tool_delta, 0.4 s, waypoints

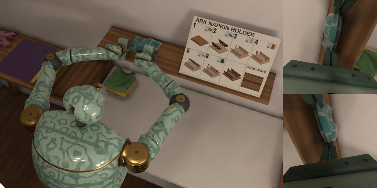R 58 1276 1309, 23 51 83, 19 -86 47, 4. L -50 1276 1348, 43 51 74, -19 86 -48, 4. Base. Camera 1648, 0 78 62, 100 -1 0

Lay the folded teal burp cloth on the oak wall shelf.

R501476497502500500501 L500524496498500500498
